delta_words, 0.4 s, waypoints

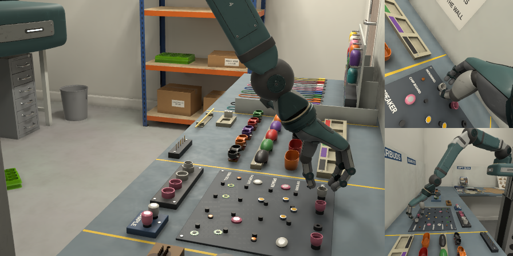R 256 385 822, 0 100 0, 100 0 2, 26, tips 15 27 125, 21 67 126, 4 68 125. Camera 1227, 0 32 95, 100 -1 0

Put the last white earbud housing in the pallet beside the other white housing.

R right 1 down 13 away 3 tipaway 0 close 1t500500500i500500500m500500500
